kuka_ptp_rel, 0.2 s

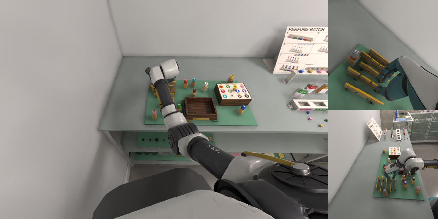R joints 39 -7 67 -18 -71 20, 644 -205 84, -1 -1 -100, 96 -30 0, 12, tips 15 33 125, 24 60 126, 6 61 126, -10 40 66, -22 39 60. Torso joints 422. Base. Camera 66 -23 656, 57 -16 -80, -28 -96 0

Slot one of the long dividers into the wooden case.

PTP_REL {A1 -0.89, A2 -0.08, A3 -0.72, A4 -0.14, A5 1.79, A6 0.59}
GRIP(12.4)
